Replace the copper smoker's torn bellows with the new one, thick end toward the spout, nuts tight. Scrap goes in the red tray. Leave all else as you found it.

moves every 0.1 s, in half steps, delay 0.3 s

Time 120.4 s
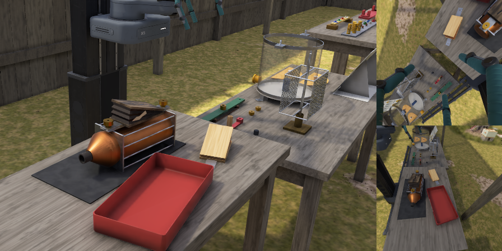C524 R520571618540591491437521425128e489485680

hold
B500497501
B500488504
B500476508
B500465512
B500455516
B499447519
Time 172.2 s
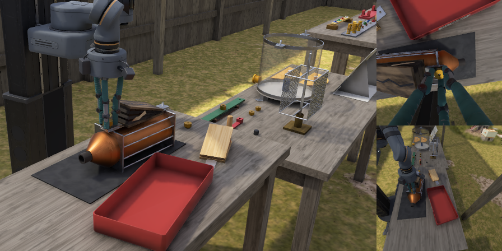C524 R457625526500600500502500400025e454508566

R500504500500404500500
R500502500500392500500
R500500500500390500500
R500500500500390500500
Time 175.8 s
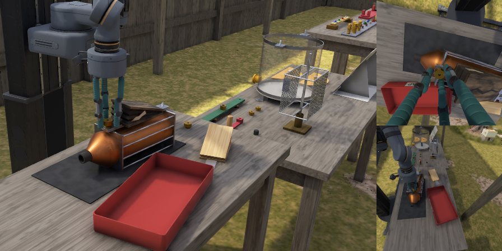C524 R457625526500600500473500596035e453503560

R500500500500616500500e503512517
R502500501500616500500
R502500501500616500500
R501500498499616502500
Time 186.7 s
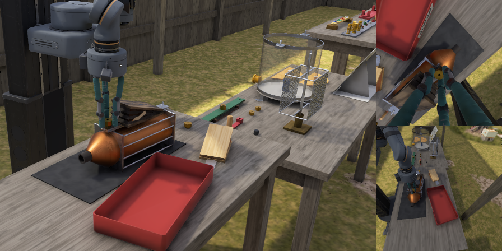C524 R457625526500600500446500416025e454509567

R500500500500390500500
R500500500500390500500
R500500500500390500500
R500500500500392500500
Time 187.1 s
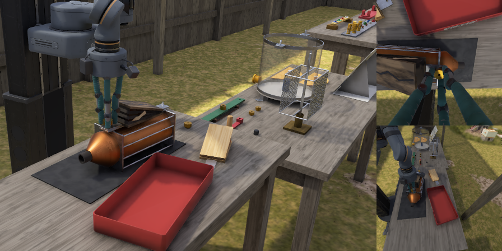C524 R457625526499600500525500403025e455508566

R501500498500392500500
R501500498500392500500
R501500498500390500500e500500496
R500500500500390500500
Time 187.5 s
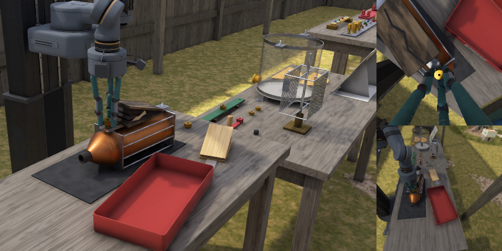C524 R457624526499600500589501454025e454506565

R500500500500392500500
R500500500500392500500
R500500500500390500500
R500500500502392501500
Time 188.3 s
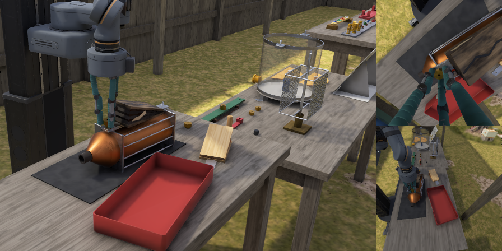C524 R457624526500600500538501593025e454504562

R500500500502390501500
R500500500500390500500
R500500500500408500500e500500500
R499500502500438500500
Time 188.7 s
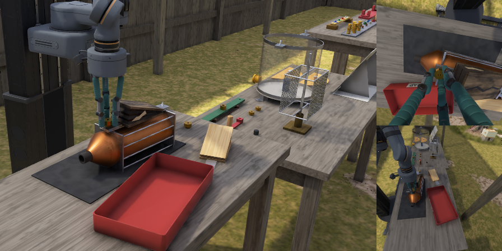C524 R457624526500600500457500590025e453503560

R499500502500466500500
R500500500500486500500
R500500500
hold
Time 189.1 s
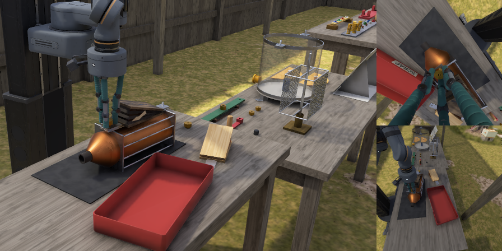C524 R457624526500600500414500550025e453502559

hold
R500500500500500500510
hold
hold
hold
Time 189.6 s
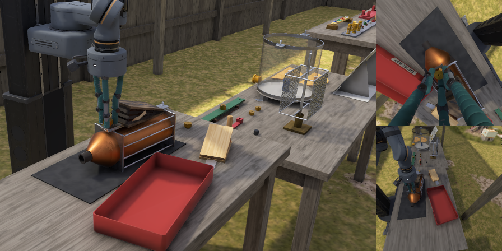C524 R457624526500600500412500547025e453502559

R500500500500512500500
R500500500500532500500
R500500500500560500500
R500500500500592500500
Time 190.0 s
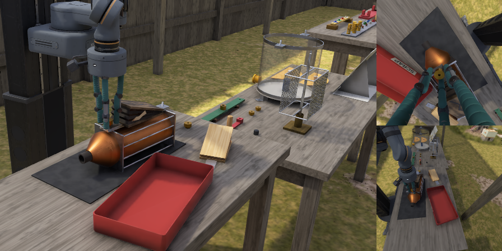C524 R457624526500600500412500547035e453502559

R500500500500610500500
R500500500500616500500
R500500500500616500500
R500500500500618500500
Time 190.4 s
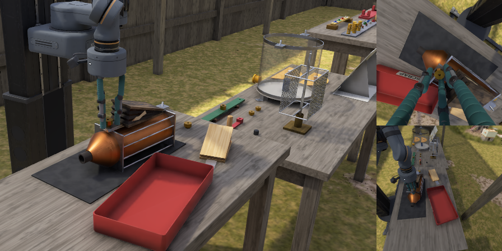C524 R457624526500600500441500581035e453503560

R500500500500616500500
R500500500500616500500
R500500500500618500500
R500500500500618500500
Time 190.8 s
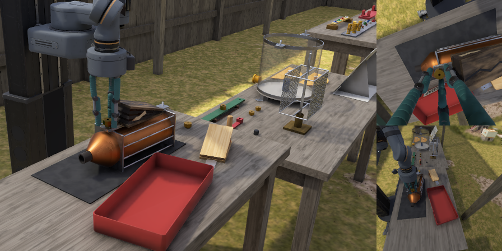C524 R457624526500600500526500597035e454504562

R500500500500616500500
R502500501500616500500
R500500500500616500500
R501500498500616500500e501510512
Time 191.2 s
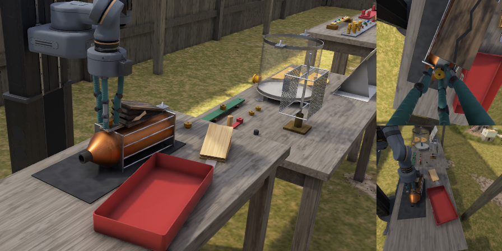C524 R457624526500600500592500540035e454505563

R500500500500616500500
R499500502499616502500
R500500500499616502500
R501500498500616500500
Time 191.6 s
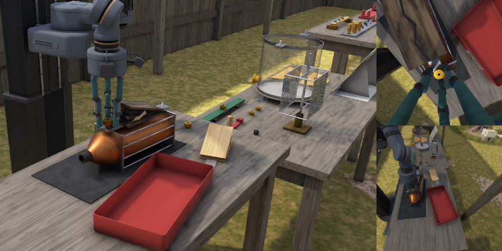C524 R457624526500600500589500454035e454506565

R500500500500616500500
R500500500500616500500
R500500500500616500500
R500500500499616502500
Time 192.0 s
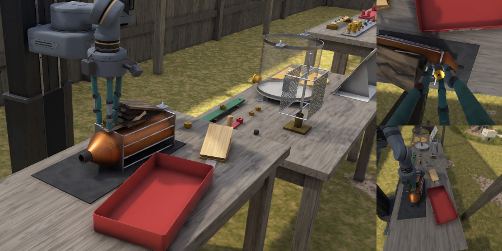C524 R457624526499600500521500402035e454508566

R500500500499602502500
R500500500500574500500
R500500500500544500500
R500500500500518500500
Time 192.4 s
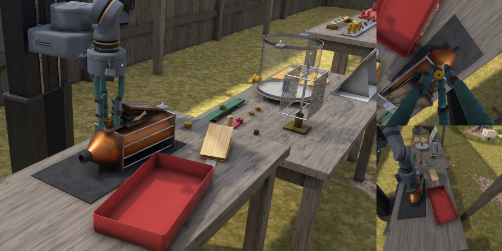C524 R457624526500600500437500422035e455509567

hold
hold
R500500500500500500484
hold
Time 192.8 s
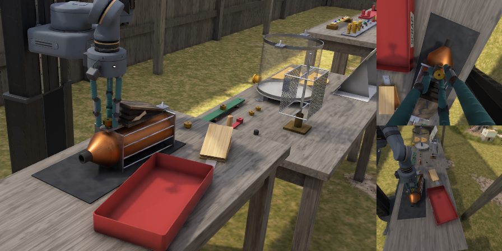C524 R457624526500600500413500451035e454509568

hold
hold
hold
hold
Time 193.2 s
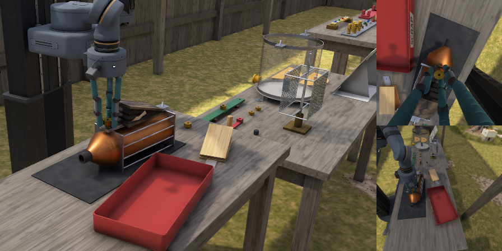C524 R457624526500600500412500452028e454509568

R500500500500496500500
R500500500500484500490
R500500500500466500500
R501500498500434500500
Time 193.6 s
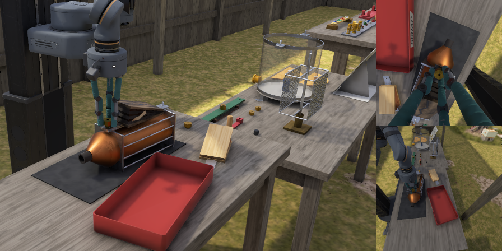C524 R457624526500600500413500451026e454509568

R501500498500406500500
R500500500500394500500
R500500500500392500500
R500500500500392500500
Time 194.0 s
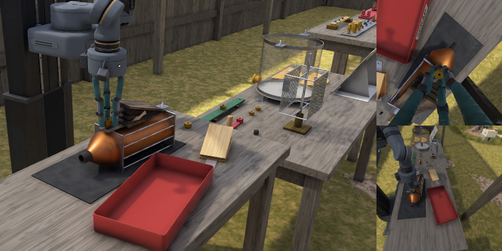C524 R457624526499600500437500422025e455509567

R500500500500390500500e501502498
R500500500500390500500
R500500500500392500500
R501500498501390498500
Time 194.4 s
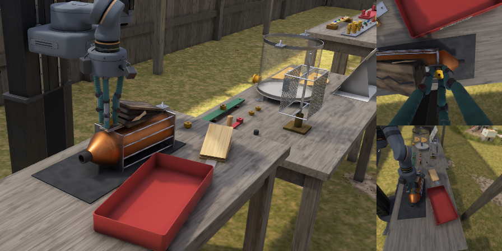C524 R457624526499600500515500401025e455507566

R500500500501390498500
R500500500500392500500
R500500500500392500500
R500500500500392500500
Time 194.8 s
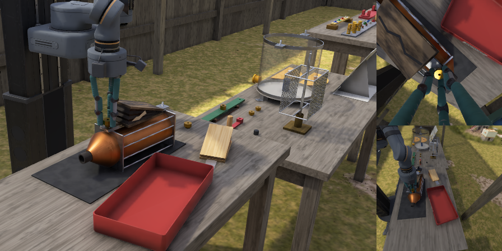C524 R457624526499600500583500445025e454507565

R500500500500392500500
R500500500502390501500
R500500500502390501500
R500500500500392500500
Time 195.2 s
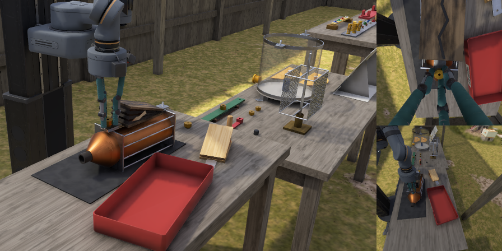C524 R457624526500600499597501524025e454505564

R499500502500392500500
R499500502502392501500
R499500502502392501500
R499500502500390500500
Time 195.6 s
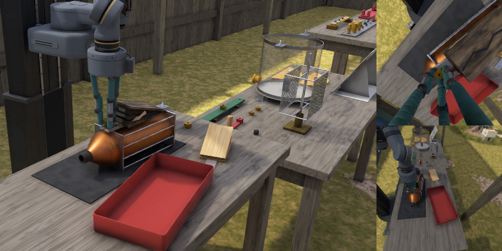C524 R457624526500600500547501588025e454504562

R499500502500390500500
R500500500502392501500e501500498
R500500500500396500500
R500500500500422500500
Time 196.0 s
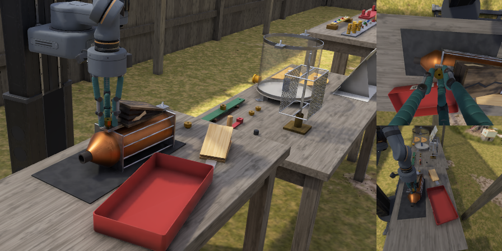C524 R457624526500600500467500594025e453503560

R498500499500452500500
R498500499500476500500
hold
hold
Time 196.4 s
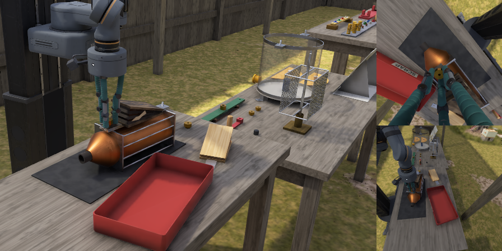C524 R457624526500600500416500554025e453502560

R500500500500500500510
hold
hold
hold
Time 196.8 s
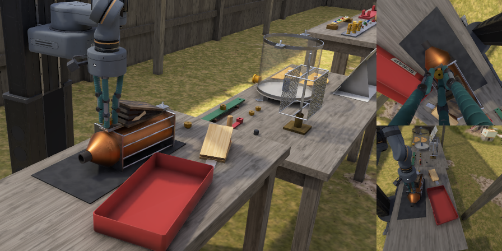C524 R457624526500600500412500548025e453502559

R500500500500504500500
R500500500500522500500
R500500500500544500500
R500500500500576500500
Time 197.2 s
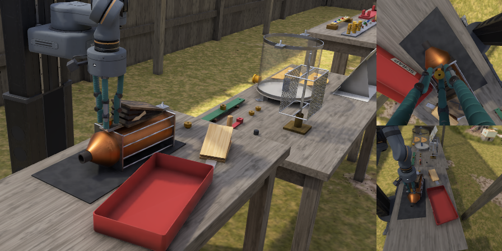C524 R457624526500600500412500548035e453502559

R501500498500604500500
R500500500500614500500
R500500500499616502500
R500500500500616500500
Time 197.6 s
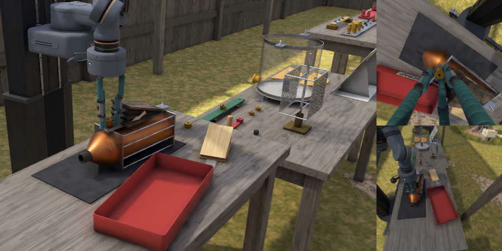C524 R457624526500600500442500581035e453502560

R500500500500616500500
R500500500500618500500
R502500501500618500500
R500500500500616500500
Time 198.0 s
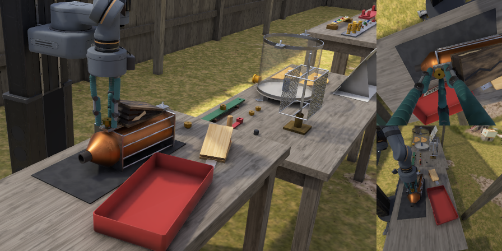C524 R457624526500600500526500597035e454504562

R500500500500616500500
R500500500500616500500
R500500500500616500500
R500500500500616500500
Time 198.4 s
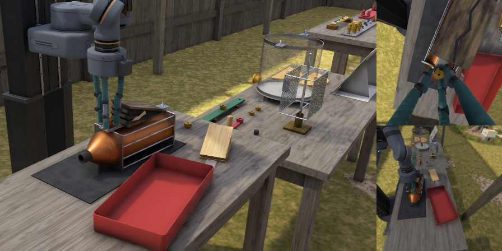C524 R457624526500600500592500540035e454505563

R500500500499616502500e504510515
R500500500499616502500
R501500503500616500500
R500500500500618500500
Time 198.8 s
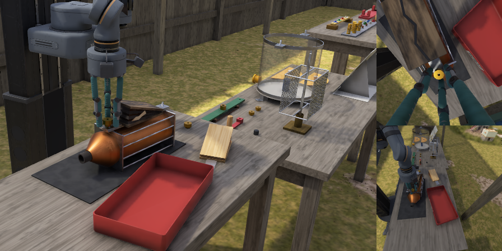C524 R457624526500600500589500454035e454506564

R499500497500616500500
R500500500499616502500
R502500501499616502500
R502500501500616500500
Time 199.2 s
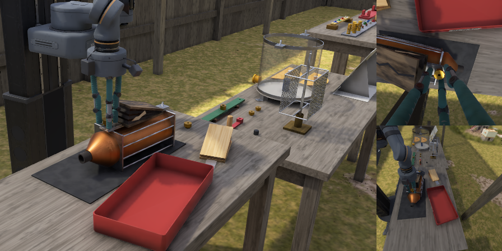C524 R457624526500600500520500402035e454508566

R500500500500612500500
R498500499500588500500
R500500500499560502500
R500500500499530502500
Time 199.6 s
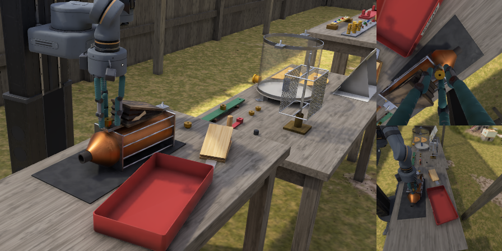C524 R457624526500600500437500422035e455509567

R500500500500510500500
hold
hold
R500500500500498500484
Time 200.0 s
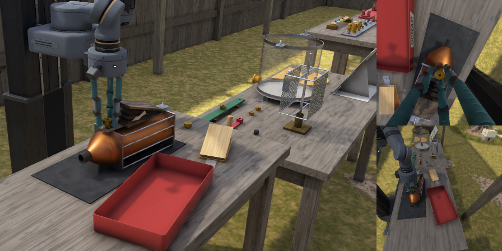C524 R457624526499600500412499452035e455509568

hold
hold
hold
hold
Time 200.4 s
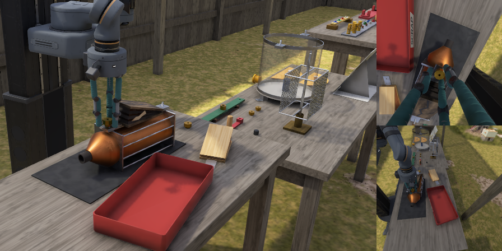C524 R457624526499600500413500452033e455509568

hold
hold
hold
R502500501500492500490
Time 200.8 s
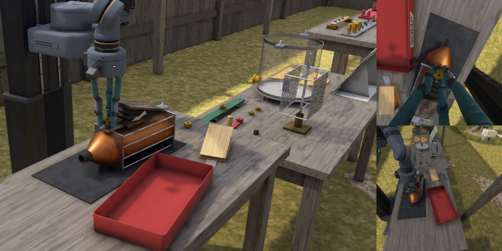C524 R457624526499600500413500451026e455509568

R502500501500478500500
R502500501500450500500
R500500500500418500500
R500500500500398500500
R500500500500392500500
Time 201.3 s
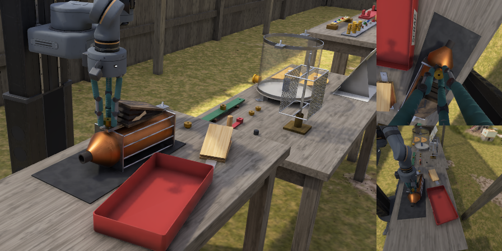C524 R457624526499600500420499440025e455509568

R500500500500392500500
R502500501500392500500
R500500500500392500500
R500500500501392498500e497500501
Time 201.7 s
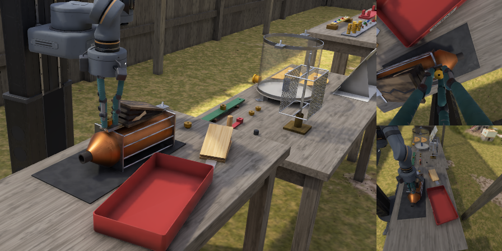C524 R457624526499600500484500401025e455508567

R500500500500390500500
R499500502500392500500
R500500500500392500500
R500500500500390500500
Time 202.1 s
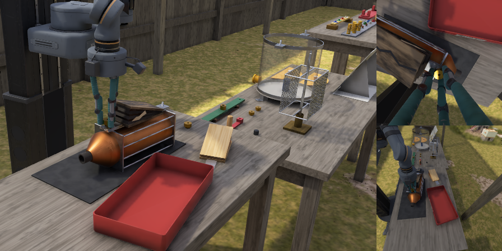C524 R457624526499600500562500421025e454507566

R500500500502390501500
R500500500502392501500
R498498499500392500500
R498498499500392500500
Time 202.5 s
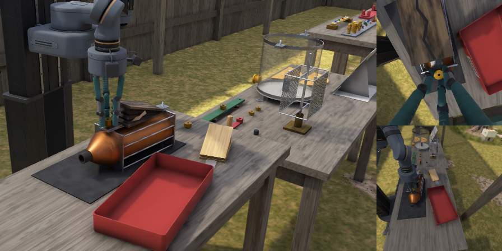C524 R457624526500600500600500493025e454506565

R498498499502392501500
R498500499500390500500
R498500499500390500500
R500498500502390501500
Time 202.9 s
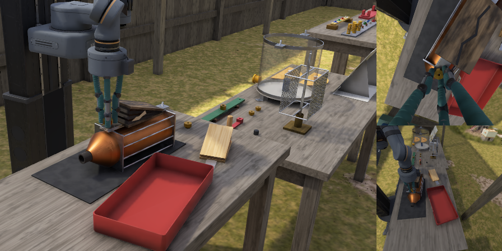C524 R457624526500600500573500569025e454505563

R500498500500392500500
R500498500500392500500
R500498500500390500500
R500496500500392500500
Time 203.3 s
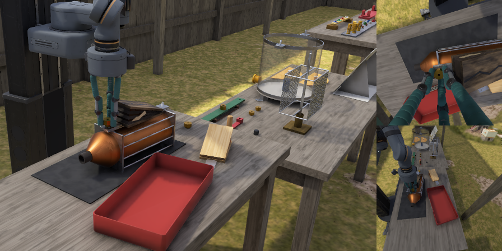C524 R457624526500600500498500600025e454503562

R500496500500408500500
R500496500500436500500
R499496502500466500500
R499498502500488500500
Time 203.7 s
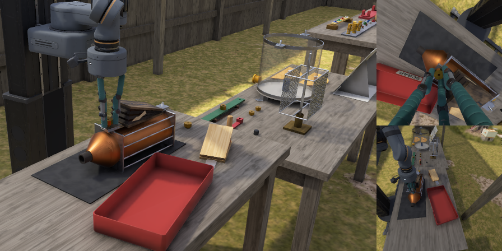C524 R457624526500600500426500567025e453502560

hold
hold
R500490500
R500478500
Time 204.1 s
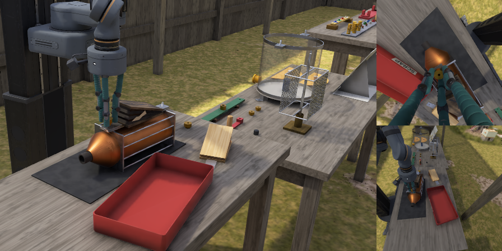C524 R457623526500600500412500548025e453501559

R497468496
R494464489
R487474472500504500500
R475488455500508500500
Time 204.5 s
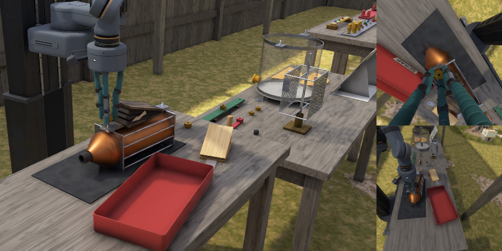C524 R457620526500600500412500548025e452500561

R465496437500512500500
R458498420500514500500
R454500414500514500500
R454504414498514499500
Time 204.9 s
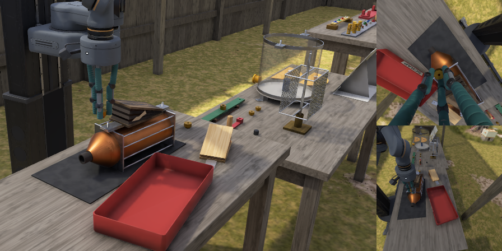C524 R453615518499600500415500552025e450499560

R454512414498514499500e469540443
R455522417498516499500e470550442
R460542426498518499500
R466562435498518499500
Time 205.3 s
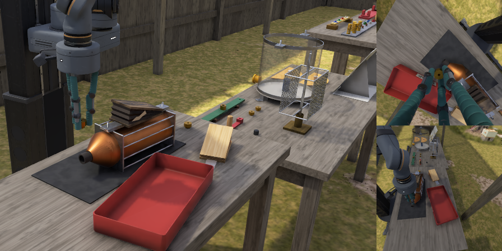C524 R443616500499600501421499561025e443504547

R475578451497518501500
R483586466496516500500
R491588481496514500500
R495586491497514501500
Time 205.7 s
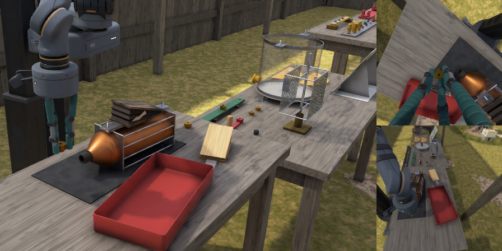C524 R434627484500600502430499571025e436517533

R499574497498510499500
R500558500498508499500
R499540502
R500524500497502501500
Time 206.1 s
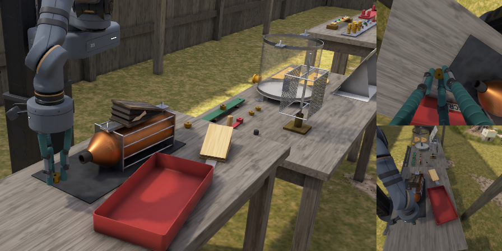C524 R432646480499600501438499578025e434532525

R502510501500502500500
R502502501
hold
hold
